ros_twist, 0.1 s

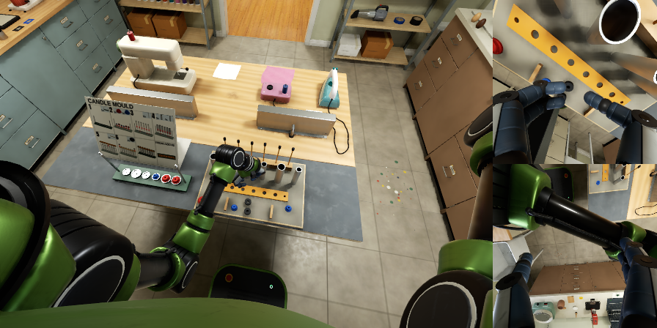R 234 -343 1587, 0 0 -100, 100 0 0, 126, tips 0 -75 146, 12 74 147, -12 74 147. L 485 76 983, -2 3 -100, 54 -84 -4, 24, tips 0 21 129, 12 -20 131, -12 -20 131. Base. Head 10 59. Camera 101 11 1769, 51 9 -86, 18 -98 0

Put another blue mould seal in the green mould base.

right_twist: {linear: {x: 0.000, y: 0.000, z: 0.000}, angular: {x: 0.00, y: 0.00, z: 0.00}}
right_gripper: {position: 0.126}
right_thumb: {thumb_x: 0.000, thumb_y: 0.000, thumb_z: 0.000}
right_index: {index_x: 0.000, index_y: 0.000, index_z: 0.000}
right_middle: {middle_x: 0.000, middle_y: 0.000, middle_z: 0.000}
left_twist: {linear: {x: -0.059, y: -0.251, z: -0.087}, angular: {x: -0.03, y: 0.03, z: -0.16}}
left_gripper: {position: 0.024}
left_thumb: {thumb_x: 0.000, thumb_y: 0.000, thumb_z: 0.000}
left_index: {index_x: 0.000, index_y: 0.000, index_z: 0.000}
left_middle: {middle_x: 0.000, middle_y: 0.000, middle_z: 0.000}
cmd_vel: {linear: {x: 0.000, y: 0.000}, angular: {z: 0.00}}
head: {pan: 0.00, tilt: 0.00}
